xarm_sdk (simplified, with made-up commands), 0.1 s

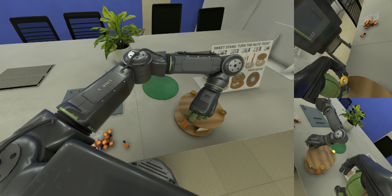R 423 -320 343, -2 -2 -100, 51 86 -3, 36, tips 15 21 125, 23 72 125, 6 73 125, -10 40 66, -22 39 60. L 358 -80 130, -2 -2 -100, 95 -32 -1, 19, tips 16 -30 124, 25 -63 126, 6 -65 125, -10 -42 56, -22 -42 51. Base. Head 20 50. Camera 94 24 507, 60 22 -77, 34 -94 0
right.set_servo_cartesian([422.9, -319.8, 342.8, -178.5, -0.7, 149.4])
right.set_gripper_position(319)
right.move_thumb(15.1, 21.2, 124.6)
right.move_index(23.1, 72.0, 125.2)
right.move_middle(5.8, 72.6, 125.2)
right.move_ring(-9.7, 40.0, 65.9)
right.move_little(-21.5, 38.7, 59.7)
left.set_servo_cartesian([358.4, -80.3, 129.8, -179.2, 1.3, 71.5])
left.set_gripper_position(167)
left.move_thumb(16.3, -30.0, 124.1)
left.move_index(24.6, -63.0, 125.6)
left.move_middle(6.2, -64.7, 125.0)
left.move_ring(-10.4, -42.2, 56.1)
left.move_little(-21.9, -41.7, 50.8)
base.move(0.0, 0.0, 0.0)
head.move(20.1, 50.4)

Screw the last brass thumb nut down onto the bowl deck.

right.set_servo_cartesian([422.8, -320.3, 344.5, -178.6, -0.6, 149.4])
right.set_gripper_position(321)
right.move_thumb(15.3, 21.4, 124.8)
right.move_index(23.2, 71.9, 125.2)
right.move_middle(5.8, 72.7, 125.2)
right.move_ring(-9.7, 40.0, 65.0)
right.move_little(-21.3, 38.6, 59.7)
left.set_servo_cartesian([357.5, -82.0, 130.4, -179.2, 1.4, 66.6])
left.set_gripper_position(35)
left.move_thumb(14.0, -41.6, 120.9)
left.move_index(22.5, -54.2, 123.7)
left.move_middle(5.8, -59.3, 123.2)
left.move_ring(-10.6, -42.4, 55.8)
left.move_little(-21.4, -41.3, 51.2)
base.move(-0.2, 0.0, 0.0)
